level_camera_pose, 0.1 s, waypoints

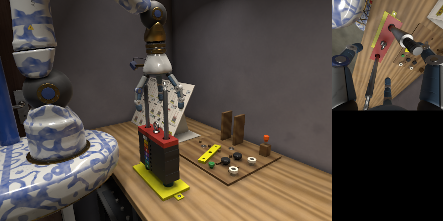R -24 161 647, 3 100 2, 87 -4 49, 126, tips 0 -69 147, 62 36 147, -62 36 147. Base. Camera 431, -1 28 96, 100 3 0
R494540412503600502587496549126t500500500i500500500m500500500 B500500500

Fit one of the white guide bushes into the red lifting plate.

R507533412513599500597487519105t500506500i489494500m512492500
